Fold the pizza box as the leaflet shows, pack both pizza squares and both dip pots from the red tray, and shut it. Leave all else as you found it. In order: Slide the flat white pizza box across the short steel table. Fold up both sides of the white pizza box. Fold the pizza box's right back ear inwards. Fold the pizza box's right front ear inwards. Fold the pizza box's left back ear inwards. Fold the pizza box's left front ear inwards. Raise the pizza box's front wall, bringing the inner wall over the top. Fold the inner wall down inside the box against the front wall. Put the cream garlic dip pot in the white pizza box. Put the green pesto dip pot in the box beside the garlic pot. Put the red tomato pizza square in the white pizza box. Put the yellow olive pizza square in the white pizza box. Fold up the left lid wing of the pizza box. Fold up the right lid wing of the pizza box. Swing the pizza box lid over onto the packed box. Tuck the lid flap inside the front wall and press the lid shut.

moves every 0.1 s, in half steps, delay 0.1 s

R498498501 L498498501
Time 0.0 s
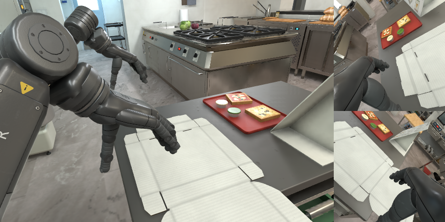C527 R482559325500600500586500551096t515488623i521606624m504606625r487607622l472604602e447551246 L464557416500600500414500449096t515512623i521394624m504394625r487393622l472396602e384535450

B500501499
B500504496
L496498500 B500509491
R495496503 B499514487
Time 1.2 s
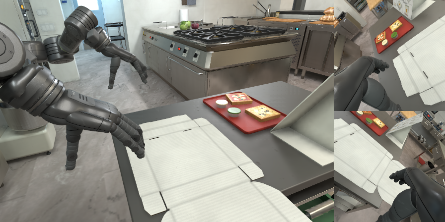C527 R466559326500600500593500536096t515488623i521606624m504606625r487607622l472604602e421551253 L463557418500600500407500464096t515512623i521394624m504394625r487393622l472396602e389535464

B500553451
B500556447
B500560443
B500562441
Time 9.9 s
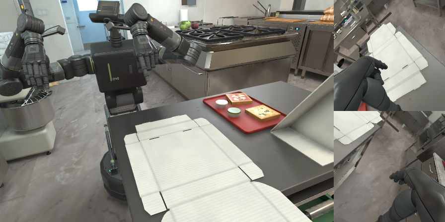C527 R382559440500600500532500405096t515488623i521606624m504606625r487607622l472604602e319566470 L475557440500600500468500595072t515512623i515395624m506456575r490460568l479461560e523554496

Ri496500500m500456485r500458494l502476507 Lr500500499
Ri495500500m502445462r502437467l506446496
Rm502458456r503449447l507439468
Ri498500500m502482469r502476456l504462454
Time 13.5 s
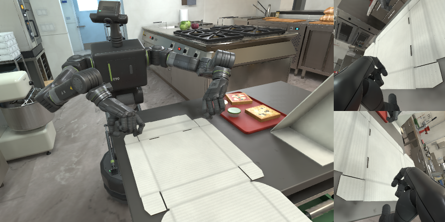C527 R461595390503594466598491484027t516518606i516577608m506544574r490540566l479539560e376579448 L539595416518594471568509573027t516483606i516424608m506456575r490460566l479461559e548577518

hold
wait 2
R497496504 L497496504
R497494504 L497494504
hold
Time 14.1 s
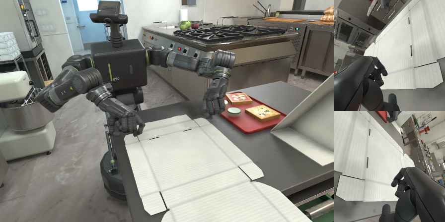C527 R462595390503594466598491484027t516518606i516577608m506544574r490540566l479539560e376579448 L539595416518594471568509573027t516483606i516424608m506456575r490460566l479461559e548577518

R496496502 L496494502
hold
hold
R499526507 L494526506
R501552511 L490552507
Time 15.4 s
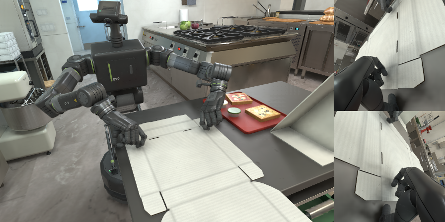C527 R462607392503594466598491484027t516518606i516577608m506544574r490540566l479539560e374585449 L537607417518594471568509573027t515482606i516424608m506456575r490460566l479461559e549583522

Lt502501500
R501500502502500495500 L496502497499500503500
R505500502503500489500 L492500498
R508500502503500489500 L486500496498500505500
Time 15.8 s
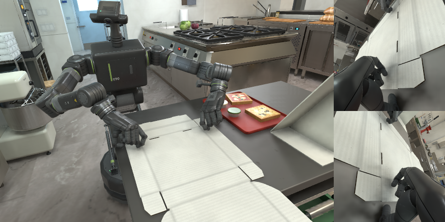C527 R462607392504594467598490484028t516517606i516577608m506544574r490540566l479539560e374586449 L537607417517594471568510573027t516483606i516424608m506456575r490460566l479461559e549583521

R511500503502500492500t501499500 L485500497
R512502505 L486500496
R510502506 L487500498
R503502510 L486500503
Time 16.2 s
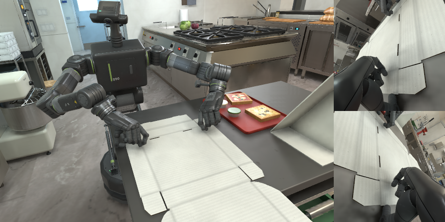C527 R464607392508594468598486483028t515517607i516577608m506544574r490540566l479539560e374587450 L535607417516594471568511573027t516483606i516424608m506456575r490460566l479461559e548584521

R494502519t502500500 L480500513t502500500
R485502531 L473500526
R476502540t504501500 L465500537
R470502550500498500500 L459500547t504499500
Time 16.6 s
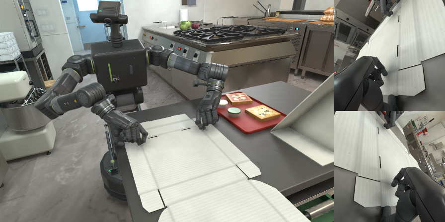C527 R462607395508594468598486484029t514516607i516577608m506544574r490540566l479539560e372588450 L533607419516594471568511573028t514484607i516424608m506456575r490460566l479461559e549584523

R465502557t505501500 L454500554t505499500
R460502562 L451500560
R458502566t505501499 L446502565t505498499
R456502571t505502499 L444502569501498502500
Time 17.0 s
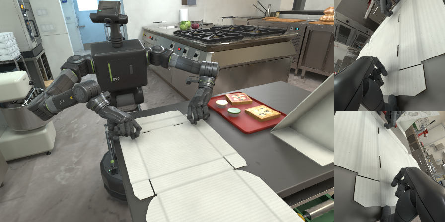C527 R455607405508594467598486484029t514516607i516577608m506544574r490540566l479539560e362590452 L526607429516594470568511573028t515484607i516424608m506456575r490460566l479461559e553586530

R454502575t506502499 L441502572e519498544
R453502577 L439502573t504498499
R451502578e436502525 L437502574t504497498
R454502575 L438502571
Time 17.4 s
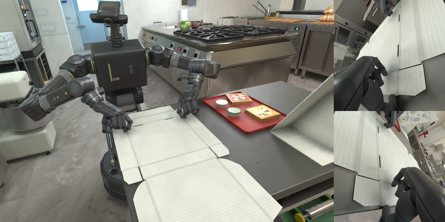C527 R446607417508594467598486484028t515517607i516577608m506544574r490540566l479539560e350592455 L517607442516594470567511573028t515484607i516424608m506456575r490460566l479461559e557586539

R455502574502498499500 L440500570t505497498
R459502572 L444500569
R460502569 L446500565
R463502563 L450500559501498502500
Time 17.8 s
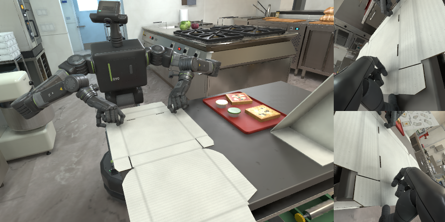C527 R436607431508594467598486485028t516517607i516577608m506544574r490540566l479539560e336592462 L506607457516594471567511573027t516483607i516424608m506456575r490460566l479461559e560585548

R469500557t504502498 L455500551
R474500550 L460500544
R481500542t504503498 L465500537
R488500529 L473500526
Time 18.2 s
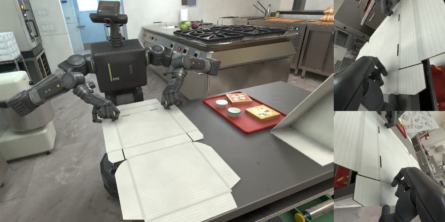C527 R430607439508594467598486485028t516517607i516577608m506544574r490540566l479539560e330591465 L501607464516594471567511574027t516483607i516424608m506456575r490460566l479461559e560585550

R496500518 L481500515
hold
R506498508
hold
R507498505 L491500500t505498498
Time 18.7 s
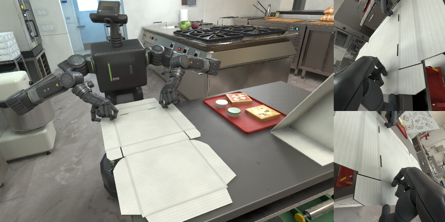C527 R428608441508594468598487485027t516518606i516577608m506544574r490540566l479539560e328590467 L499607467516594471567511574027t516483607i516424608m506456575r490460566l479461559e560585551

R505498502 L490500494498500501500 B498500501
R503498494 L490500485 B495501502
R502498487501502497500t503502499 L488500477t505497498 B491502504
R502498483 L488500473498502501500 B488502505
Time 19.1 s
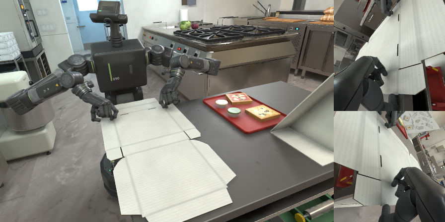C527 R428608441508594468598486486027t517518606i516577608m506544574r490540566l479539560e328590468 L499607467517594471567511574027t516483607i516424608m506456575r490460566l479461559e560585551

R501498481 L487500471 B487502505
R502498483500502500500 L488500473 B489502505
R503498485 L488500477 B491502504
R505498493 L490500485
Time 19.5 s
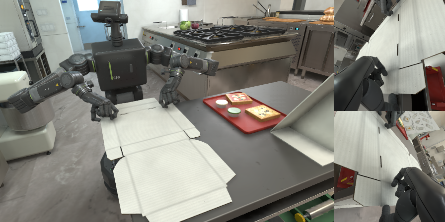C527 R428607442509594468598486486028t516517607i516577608m506544574r490540566l479539560e328590472 L499607467517594471566511574027t517482607i516424608m506456575r490460566l479461559e558587553

R506498499499502498500t503503498
L492500498t504498497
hold
Rt503503497
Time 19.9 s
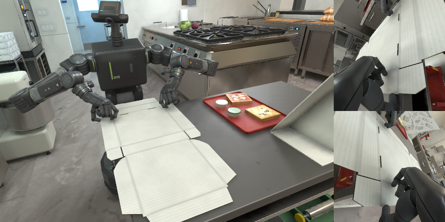C527 R428607441509594468598486486028t516517607i516577608m506544574r490540566l479539560e328590472 L499607467517594471566511574027t517482606i516424608m506456575r490460566l479461559e557587553

L491500500499500503500
Lt503498498
hold
Lt502498498
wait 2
R512498505501500497500 L486502496t502499498
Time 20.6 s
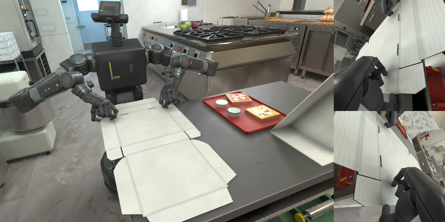C527 R428608441509594468598486486028t516517606i516577608m506544574r490540566l479539560e328590472 L499607467516594471566511574027t517482606i516424608m506456575r490460566l479461559e557587553

R515498508 L482502496
R511498517503500496500 L480502506
R506498528 L478502518
R500498543 L474502532t505497497
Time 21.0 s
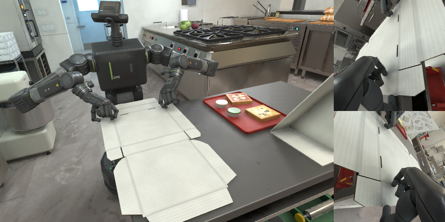C527 R428608442509594468598486486028t515517607i516577608m506544574r490540566l479539560e328590472 L498607467517594471566511574028t513484607i516424608m506456575r490460566l479461559e557587552

R496498552 L472502542
R495498550t505503497 L472502540t507497497
R499498541 L475502534
R503498528 L481500519t507496497
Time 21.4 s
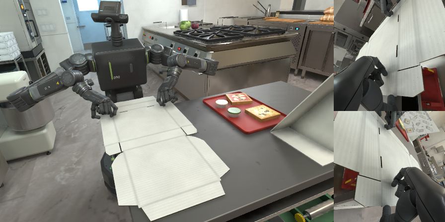C527 R426608449509594469598485486028t515517607i516577607m506544574r490540566l479539560e325589475 L496607474517594471566511574028t513483607i516424608m506456575r490460566l479461559e558587556

Rt505504497 Lt508496497
L486500503
hold
Lt508496497
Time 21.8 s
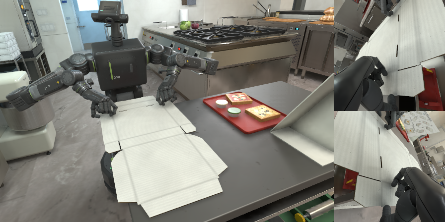C527 R425608451510594469598485486028t515517607i516577607m506544574r490540566l479539560e324589476 L495607476517594471566511574028t514483607i516424608m506456575r490460566l479461559e559586558

R505498504t506498503i499506506 L494500501t509501502i499494505
R495498498499502498500t507495506i499509510 L507500501t509504506i499491509
R489498497500500496500t506494507i499510510 L512500501497504504500t508506507i499491509
R490498498501492493500t503495506i500508507 L511500503496512509500t504505506i499491507
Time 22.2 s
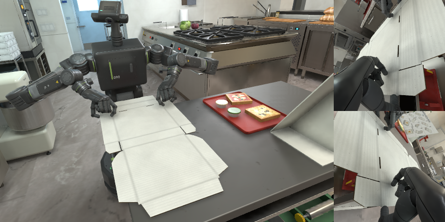C527 R425607451511594468598484486035t519513611i515582614m506544574r490540566l479539560e323589476 L496607476515594470567512573033t520486611i515419613m506456575r490460566l479461559e559586558

R497496499502484490500t497498503i500506504 L505498502491518514500t497503503i499492505
R503492501500480487500t495498502 L501496502491520516500t494502502i500493503
R503494505503484480500 L496496502489516522500t494501501i501496501
R501502506507492471500t497499500i500499498 L496502502488508529500i501500499
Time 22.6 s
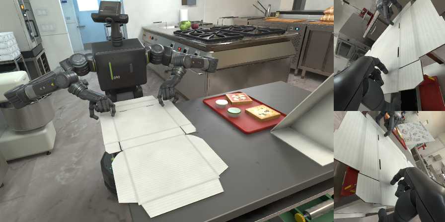C527 R425606451521593470597477496041t517510616i515588620m506544574r490540566l479539560e319588480 L496606476503593464573522564041t518490615i514411619m506456575r490460566l479461559e560586565

R506506506508498473500i500496497 L491508500490502528500t498500500i500504498
R518504508505500484500i500496497 L481506494493500517500i500504498
R530500509502500492500 L470500491i500503498
R533496512 L467494488497500504500
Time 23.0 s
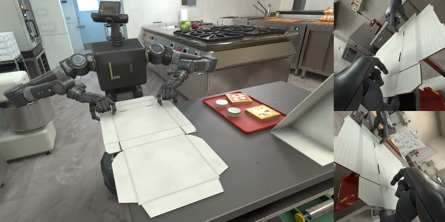C527 R428607452535590475593463496040t515509615i515585617m506544574r490540566l479539560e315588484 L493607475489590459570537561040t515490616i515415617m506456575r490460566l479461559e560587571

R526488511502500495500 L473486492498500505500
R514474509502500490500 L485474497496500509500
R508470507502500495500t501501500 L491472500497498504500
R508478507498502510500 L488478499504498491500
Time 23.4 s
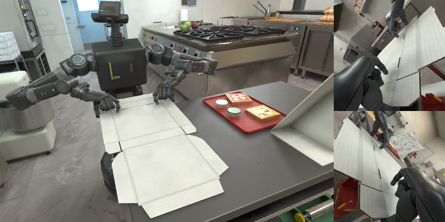C527 R432604453538589476591460496042t513507616i515584616m506544574r490540566l479539560e318591482 L489604473486589457569540561041t513492616i515416616m506456575r490460566l479461559e559589567

R512486505494504523500t503503500 L487488498511496478500
R514492504491506530500 L486492496513494473500t504497499
R514494506491506530500t503505500i500498500 L486494496512494471500t504496500i500502500
R512498510492506527500t504510499i501493499m500500499r500500498l500500499 L486500499510494472500t504490499i501507499m500500498r500500499l500499499
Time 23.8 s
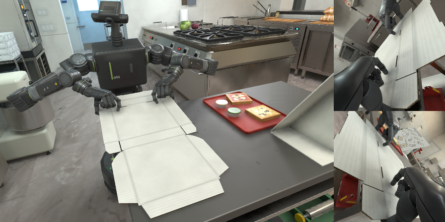C527 R432602452525593472596473495042t512506616i515584616m506544574r490540566l479539560e323590476 L489603473499593463572527564042t511493615i515416616m506456575r490460566l479461559e559588561

R512504510492506527500t504516498i501487498m500500497r500500497l500500497 L486506499511494474500t504484499i501513498m500500497r500500497l500500498
R512508510493506524500t505521497i502484497l501500497 L484510500509494475500t505480497i502516497m500500497l501500497
R514508506491506525500t506527495i503481495m500500497r500500497 L485508497509494475500t506473495i503519495m500500497r500500497l501500497
R514506501491506525500t507528494i502485495m500500497r500500497l501501497 L487506493509492475500t507471494i502516495m500500497r500500497
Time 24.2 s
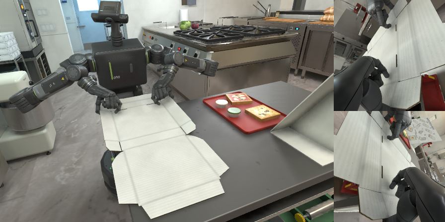C527 R432604452508594467599489493030t510511615i516570614m506544571r490540563l479539557e331589470 L489604472515594468573511568030t510489615i517430614m506456572r490460563l479461557e557587551

R512504496491506525500t506503497i499510498m500500504r500500502l500500502 L493504490509492475500t506497497i499491498m500500503r500500502l500500502
R513508495493506524500t507498493i498518497m500500502r500501503 L493508488509492475500t507502493i498483497m500500502r500499504l500500502
R518508486490508528500t507502490i499513497m500500502l500500504 L495508478510492472500t507498491i498486497m500500502e473480433
R522504470486510533500t507506492i500504497m500500502r500500502l500500502 L501504463512490467500t507494492m500500502r500500502l500500502
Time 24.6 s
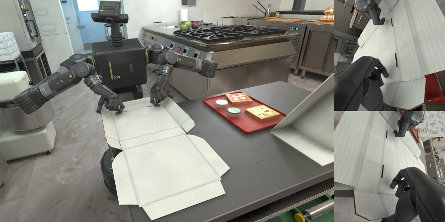C527 R433605451493592462599504490032t513513610i516575609m506544572r490540565l479539558e339588465 L490606471531592475570496571031t513487610i516425609m506456573r490460565l479461558e554585542

R533498460486508537500t505506492 L498500449512492462500t505494493
R545498453485504540500 L494498438512494459500t505495493
R550498453487502534500t502505494 L489500433510498463500i500499500
R546502455488502529500 L491504437511498469500t501497494
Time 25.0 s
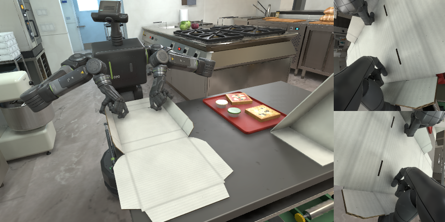C527 R436605443471584455596525485025t519520605i516576608m506544574r490540566l479539560e353584458 L492604463552584483564475572025t518481606i516424607m506457574r490460566l479461559e548580528

R528500467493502513500t499499496 L489500454507498478500
R513502482502500492500t497498497i499503502 L483496473506498486500t498502497
R502506492509500475500t497497497i499504502 L481496485502498490500t497502497i499496502
R498508496513502466500t496497498e448524517 Lt496503498i499495502
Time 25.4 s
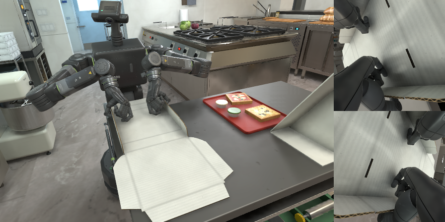C527 R441605437468582453595528485023t519521605i516574607m506544575r490540566l479539560e362582456 L491604455561578487560464571023t521479605i517426607m506457574r490460566l479461559e540577518

R495508498512502464500t497496497i499504501 Lt495503498
R495508498512502464500t497496498i499504501 Lt495503497
R496510500510500472500 Li499496501
R503512501507500483500t500495498i500499500 Lt497502497
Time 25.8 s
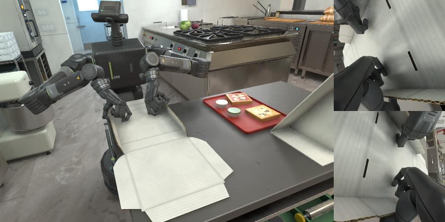C527 R440606437488591460599507486026t515520605i516578608m506544575r490540566l479539560e351586459 L490604455563577487560464572025t517481606i516425608m506457574r490460566l479461559e539576517

R505512502t501495498 L492498498501500502500
Rt502495498 L483494493499500507500t498503497i499496501
Rt502495498 L479492491495498516500
R504512503 L482488492491494525500t499502497
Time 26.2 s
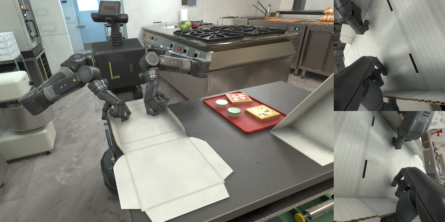C527 R441606437493592462599502486027t514519606i516577608m506544575r490540566l479539560e348588461 L489604454560578486560466572028t515483606i516422608m506457574r490460566l479461559e538576516

Rt503495498 L486486496489490531500t501498499i500501500
L487484498487488534500t503495499i501505499m500500498r500499498l500500499
Rt504496498 L487486498487488534500t503492499i501509498m500500497r500500497l501500497
Rt504496498 L487488498487488534500t503490498i501508498m500500497
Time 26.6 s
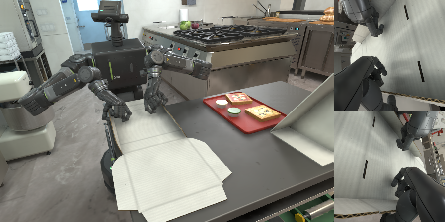C527 R441606437493592463599502486028t514517606i516577608m506544575r490540566l479539560e348588461 L487602453545588483561484578028t513483607i516424608m506456573r490460565l479461559e541579519

L488490495487486532500t503499499i500498500m500500502r500500502l500500502
L487494493489484526500t504500499r500500502l500500502
L487498493492482523500m500500502
L486500494492482520500t505499498r500500501l500500501
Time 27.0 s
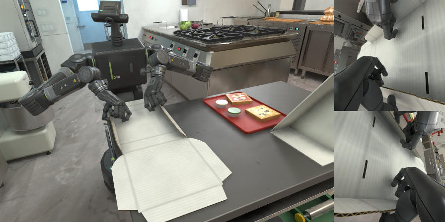C527 R441607437493593463599502486029t516516607i516577608m506544575r490540566l479539560e348588461 L485601451530593479555501583028t513484607i516424608m506457574r490460566l479461559e543584523

R500506504497502506500 L486504494492482520500
R496502502493502517500t503498498 L483512493492482520500t506498499
R496498500489500526500 L481516494492484515500t506498499e496518502
R497496499486500530500 L485516497496490509500t507499499
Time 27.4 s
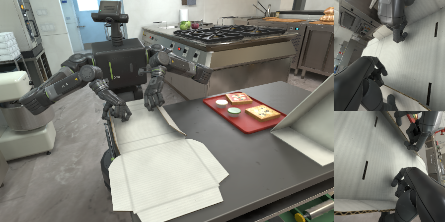C527 R440606437487591461599508486028t517516607i516576608m506544575r490540566l479539560e350587460 L483601450520595477545512589027t513483606i516423608m506457574r490460566l479461560e543587524

R498496501488500524500 Lt508500499
R501498502494502514500t500498498i500501500 Lt509500499
Rt499498498 Lt510501500
Rt499499497
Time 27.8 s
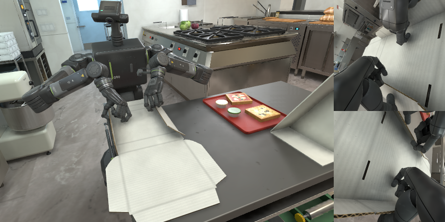C527 R440605436476587456597520485028t518516607i516576607m506544575r490540566l479539560e355584458 L482601450519595477542514590026t513481606i516423608m506457574r490460566l479461560e543587524

Rt499499497 Lt511502500
R501500502499500503500t499499497
R504498503497500511500t498499497 Lt512502500
R509496504492500520500
R513496507491500525500 Lt512502499
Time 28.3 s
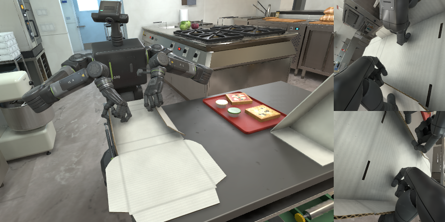C527 R440605436474586456597521485028t517517606i516576607m506544575r490540566l479539560e356583457 L482601450519595477542514590026t514481606i516423608m506457574r490460566l479461560e543587524

R515496508491500525500
R519494510493500522500t498500497 Lt512502499
R523492513i499504502
R528490514501500502500
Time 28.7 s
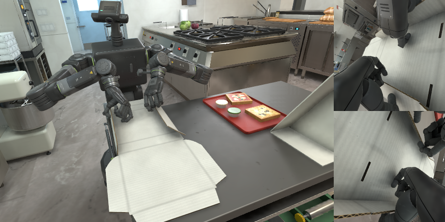C527 R441604436462579451593534483027t516516607i517574607m506544575r490540566l479539560e363580455 L482601449519595477542514590027t515482606i516423608m506457574r490460566l479461560e543587524

R527488513504500491500i499504501 Lt512503499
R523486508506504481500
R516488505508508473500i500499499
R511488503512512467500t501501497
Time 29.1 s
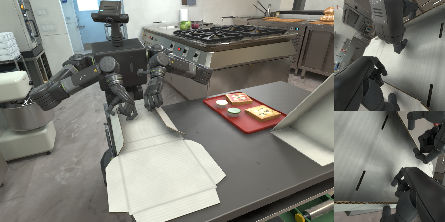C527 R445603438465581452594531483029t514517607i516579608m506544575r490540566l479539560e367580455 L482601449519595477542514590027t517482606i516423608m506457574r490460566l479461560e543587524

R509488504512512464500t502501497
R508490502512512462500i500499500
R509490504511512465500t503500497 Lt509504499
R511494503509514470500
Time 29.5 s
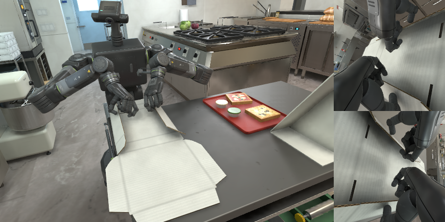C527 R447601438481590461597511478028t514518606i516577607m506544575r490540566l479539560e362584456 L482601449519595477542514590027t518482606i516423608m506457574r490460566l479461560e543587524

R515498503507516476500 Lt508504499
R516502505507518478500t504499498
R519506506507518478500 Lt508503499
R523512506507518478500t506500497e503520505 Lt508503499
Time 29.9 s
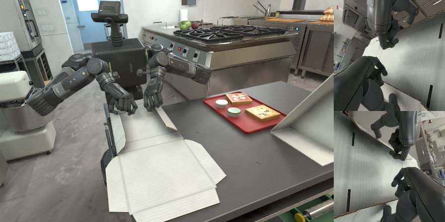C527 R449600438493594467595496468028t513517606i516577608m506544575r490540566l479539560e359588458 L482601449519595477542514590028t517483607i516423608m506457574r490460566l479461560e543587524

R526518506506518481500t507501497 Lt508503499
R523522508504512486500t509501497 Lt507503499
R517518507t511501497 L496514502t506502499
R504508503t513501497 L507502505t507501499
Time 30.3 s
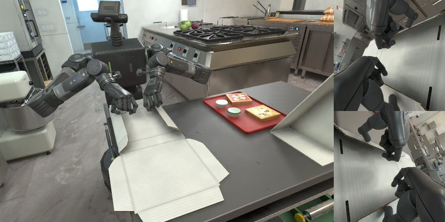C527 R451600439500595470590487458028t510517606i516577608m506544575r490540566l479539560e358590459 L481601450519595477542514590029t516484607i516423608m506457574r490460566l479461560e543588524

R491494496t514501497 L521488509t507501499
R475482491t513500497 L537478514
R458472489t509498498 L547470520t504500499
R443466487t505497499 L554464525
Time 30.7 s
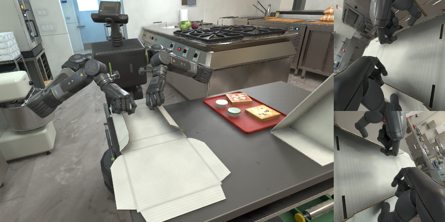C527 R449599437501596471590487458024t521521605i516577608m506544575r490540566l479539560e356590459 L485599451518596477542513590029t521484607i516423608m506457574r490460566l479461560e545586526

R442464485t500496499 L554464525
R459474488t498495500 L538474516t500500499
Rt496496500 L519488506t495499500
Rt494498500 Lt494499500
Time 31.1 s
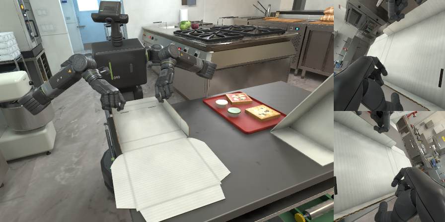C527 R439593435501596470590486458026t524519605i516577608m506544575r490540566l479539560e348587460 L494593455519595476542514590028t522483607i516423608m506457574r490460566l479461560e550584533

Rt494499500
Rt495500500
hold
hold
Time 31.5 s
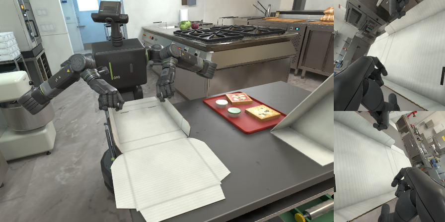C527 R439593434501596471590486458027t517518606i516577608m506544575r490540566l479539560e348587461 L495593454519595477542514590027t516482607i516423608m506457574r490460566l479461560e550583533

R501500502 L499502503
hold
hold
hold
